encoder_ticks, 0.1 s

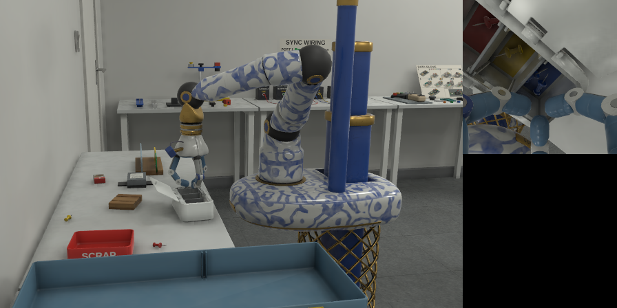R joints 88 -53 86 129 58 71 45, 368 130 57, 0 0 -100, 22 -97 0, 14, tips 0 -18 132, 12 7 132, -11 6 132. Torso joints 383. Base. Camera 594 1426 451, -25 -94 -22, -97 25 1
3049,1440,3026,3510,2710,2853,2555,14,0,-18,132,12,7,132,-11,6,132,383,0,0,2048

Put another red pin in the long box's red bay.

3020,1458,3000,3503,2702,2853,2542,41,0,-30,133,24,14,133,-24,14,133,383,0,0,2048
